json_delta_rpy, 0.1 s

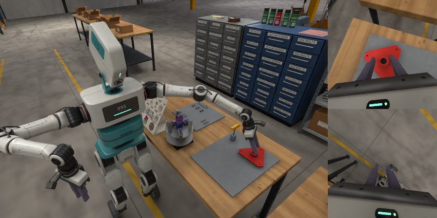R 399 -328 1028, 0 0 -100, -86 -50 0, 30. L 590 671 863, 38 19 -91, 44 -90 0, 55. Base. Camera 1015 -274 1789, -70 44 -56, 56 83 -5

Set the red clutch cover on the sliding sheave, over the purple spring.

{"left": {"position": {"x": -0.2, "y": -0.6, "z": -3.1}, "rotation": {"roll": 0.2, "pitch": -0.1, "yaw": -0.2}}}
